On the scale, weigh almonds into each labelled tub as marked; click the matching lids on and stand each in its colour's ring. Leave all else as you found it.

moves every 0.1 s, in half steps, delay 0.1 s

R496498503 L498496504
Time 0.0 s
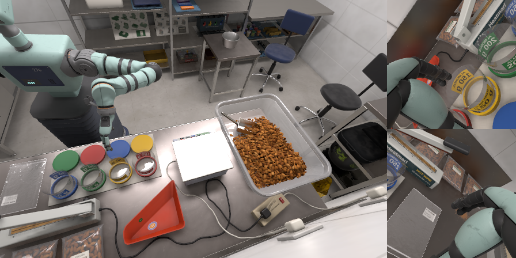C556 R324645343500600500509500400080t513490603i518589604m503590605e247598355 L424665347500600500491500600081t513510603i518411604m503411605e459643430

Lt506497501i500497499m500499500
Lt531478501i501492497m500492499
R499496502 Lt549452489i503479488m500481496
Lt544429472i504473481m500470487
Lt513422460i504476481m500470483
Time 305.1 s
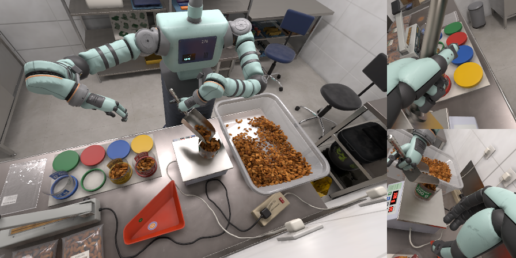C556 R446618341515598516597489477026t513520604i517559605m503559606e395615395 L498649375488593535585491552000t558423568i519462548m505463545e582634407

hold
L499496506
hold
hold
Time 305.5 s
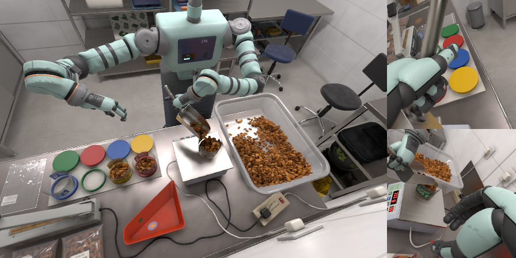C556 R445618341515598516597489477026t513520604i517559605m503559606e395615396 L493649379489593535585491552000t558423568i519462548m505463545e579633406

hold
hold
hold
L531496480
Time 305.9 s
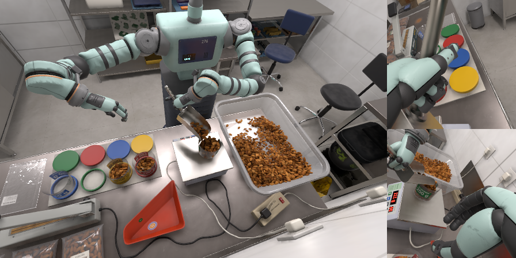C556 R446619341515598516597489477026t513520604i517559605m503559606e395615395 L493649379488593535585491552000t558423568i519462548m505463545e579633406

L552496462
L514496494
L464496533
L462496534
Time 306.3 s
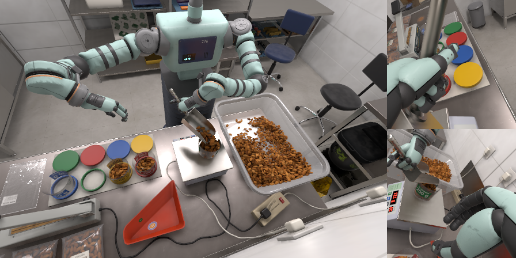C556 R446618341515598516597489477026t513520604i517559605m503559606e395615395 L497649376488593535585491552000t558423568i519462548m505463545e582633407

hold
L497496505
hold
hold
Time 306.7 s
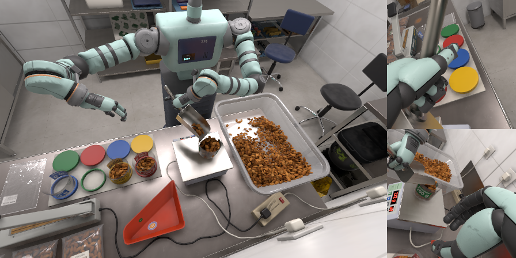C556 R445618341515598516597489477026t513520604i517559605m503559606e395615396 L493649379489593535585491552000t558423568i519462548m505463545e579633406

hold
hold
hold
L500510504489500487500
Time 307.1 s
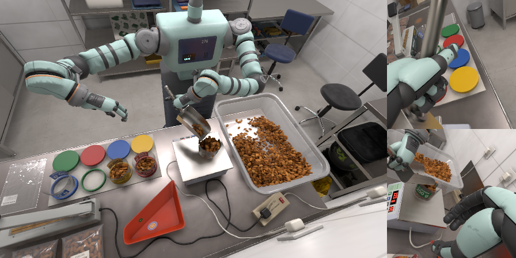C556 R446619341515598516597489477026t513520604i517559605m503559606e395615395 L493649379488593535585491552000t558423568i519462548m505463545e579633406

L500524504479500475500
L500530504478500470500e480486494
L499530506478500470500
L499530506477500472500
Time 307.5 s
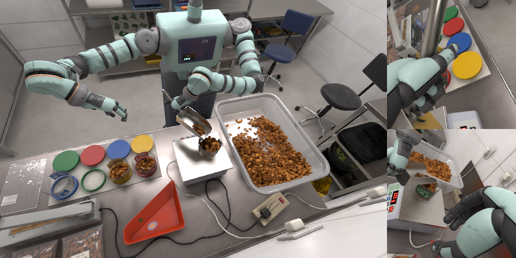C556 R445618341515598516597489477026t513520604i517559605m503559606e395615396 L493655379505597523582483554000t558423568i519462548m505463545e577630405

L502528505477500472500
L520520506483498477500
L539508507488494484500
L559498509495492493500
